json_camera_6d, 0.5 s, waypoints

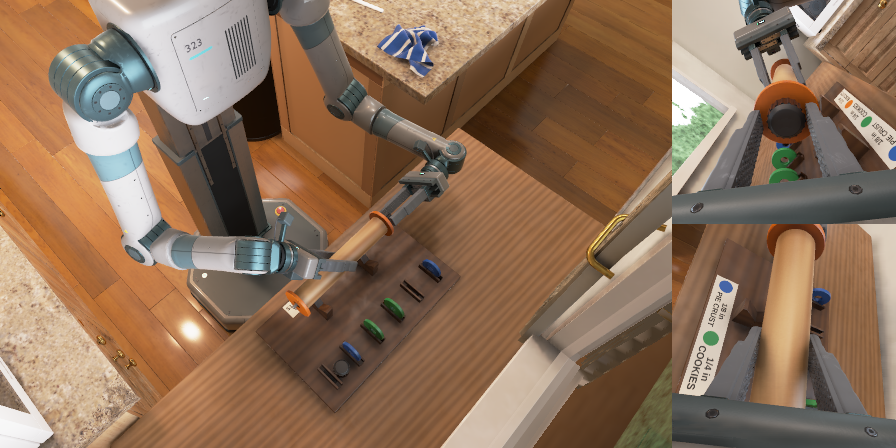R 17 90 1204, 72 10 69, 64 30 -71, 49. L 129 -15 1257, -69 63 -35, -53 -11 84, 48. Base. Camera 1248, -1 -49 -87
{"right": {"position": [0.017, 0.090, 1.204], "rotation": [0.277, -0.949, -0.150, 0.640, 0.299, -0.708], "gripper": 0.049}, "left": {"position": [0.129, -0.015, 1.257], "rotation": [-0.493, -0.769, -0.407, -0.529, -0.107, 0.842], "gripper": 0.048}, "base": [0.000, 0.000, 0.000]}

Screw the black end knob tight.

{"right": {"position": [0.019, 0.097, 1.214], "rotation": [0.275, -0.949, -0.152, 0.638, 0.299, -0.710], "gripper": 0.039}, "left": {"position": [0.150, -0.032, 1.262], "rotation": [-0.509, -0.669, -0.542, -0.567, -0.213, 0.796], "gripper": 0.048}, "base": [0.000, 0.000, 0.000]}
